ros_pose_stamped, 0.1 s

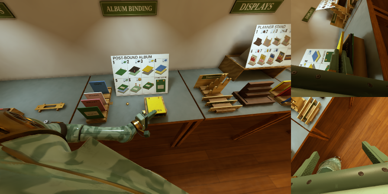R 305 -433 421, 42 -10 -90, -21 -98 1, 110. L 423 122 79, 91 -40 -7, -10 -6 -99, 6. Base. Head 26 49. Camera 112 34 590, 59 28 -75, 43 -90 0
right_pose: {position: {x: 0.3047, y: -0.4327, z: 0.4210}, orientation: {x: 0.970, y: -0.100, z: 0.222, w: 0.027}}
right_gripper: {position: 0.1100}
left_pose: {position: {x: 0.4234, y: 0.1223, z: 0.0791}, orientation: {x: -0.429, y: 0.593, z: -0.588, w: 0.343}}
left_gripper: {position: 0.0058}
base: {forward: 0.0000, left: 0.0000, turn_left: 0.000}
head: {pan: 0.446, tilt: 0.851}

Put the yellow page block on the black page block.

right_pose: {position: {x: 0.3048, y: -0.4325, z: 0.4211}, orientation: {x: 0.970, y: -0.100, z: 0.222, w: 0.027}}
left_pose: {position: {x: 0.4236, y: 0.1222, z: 0.0797}, orientation: {x: -0.429, y: 0.593, z: -0.588, w: 0.344}}
left_gripper: {position: 0.0208}
base: {forward: 0.0000, left: -0.0001, turn_left: 0.000}
head: {pan: 0.444, tilt: 0.850}
